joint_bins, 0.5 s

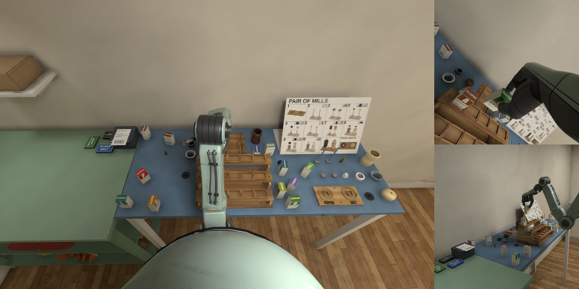R joints -8 20 136 -12 -106 -13, 597 29 304, 22 -23 -95, 97 13 19, 14, tips 20 33 148, 20 78 150, 8 54 75, -13 52 68. Torso joints 722. Base. Head 5 50. Camera 107 7 837, 64 5 -77, 8 -100 0

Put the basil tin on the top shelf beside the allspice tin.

125 96 109 123 175 145 0 128 129 128 129 127 128 128 128 128 128 128 128 128 128 128 128 128 128
